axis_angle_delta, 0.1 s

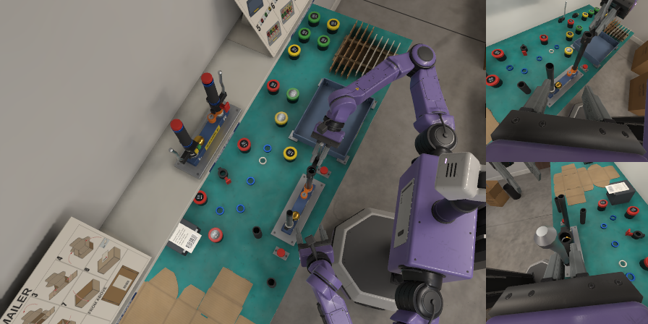R 424 -124 282, 20 74 -64, 97 -26 0, 15. L 400 122 301, 28 -71 -64, -93 -37 0, 62. Base. Camera 428 350 1556, 18 -31 -94, -96 -25 -10

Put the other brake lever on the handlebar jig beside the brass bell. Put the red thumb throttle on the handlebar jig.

right position: 0.0 0.0 -1.8; rotation: -0.07 -0.99 0.10 0.1; gripper: 0.0
left position: 0.0 0.0 0.0; rotation: 0.49 0.07 -0.87 0.2
base: 0.0 0.0 0.0
